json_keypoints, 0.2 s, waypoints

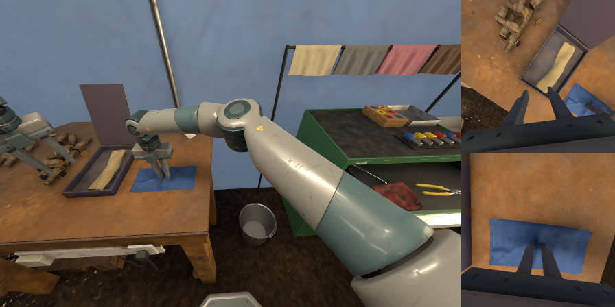R 594 258 62, 1 0 -100, 0 -100 0, 19. L 529 539 211, 14 0 -99, 70 -71 10, 50. Base. Head -3 42. Camera 138 0 592, 74 -4 -67, -5 -100 0
{"right": {"points": [592.8, 258.6, 182.2, 593.7, 277.9, 62.1, 593.6, 238.6, 62.2]}, "left": {"points": [512.1, 538.3, 329.4, 554.0, 513.8, 214.2, 504.7, 563.6, 207.2]}, "base": [0.0, 0.0, 0.000], "head": [-0.053, 0.734]}

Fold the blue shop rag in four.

{"right": {"points": [592.1, 258.4, 187.9, 593.1, 284.1, 67.9, 592.9, 233.0, 67.8]}, "left": {"points": [512.5, 538.0, 329.0, 554.3, 513.3, 213.8, 504.8, 562.9, 206.7]}, "base": [0.1, -0.7, 0.000], "head": [-0.068, 0.736]}
